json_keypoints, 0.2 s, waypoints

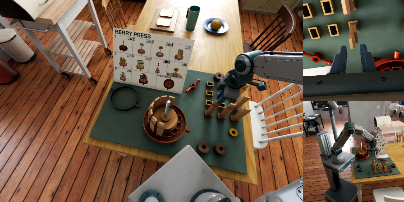R 411 274 192, -1 1 -100, -81 -58 0, 24. Base. Head 52 61. Camera -36 202 763, 30 38 -87, 79 -61 0
{"arm": {"points": [412.1, 272.8, 312.1, 428.5, 286.9, 192.1, 393.0, 261.6, 192.1]}, "base": [0.0, 0.0, 0.000], "head": [0.911, 1.062]}

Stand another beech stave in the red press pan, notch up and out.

{"arm": {"points": [414.2, 271.9, 309.3, 430.6, 286.1, 189.3, 395.2, 260.8, 189.3]}, "base": [0.2, 0.0, 0.000]}
